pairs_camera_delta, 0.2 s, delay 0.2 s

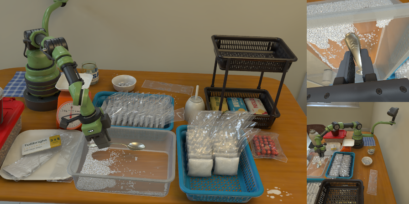R -159 127 1031, 29 79 54, -2 -56 83, 16. Camera 762, 3 -84 -55

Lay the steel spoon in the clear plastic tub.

position x=-1 y=+48 z=+27 rotation rx=-0.3 ry=+0.9 rz=+0.0 grip=-7
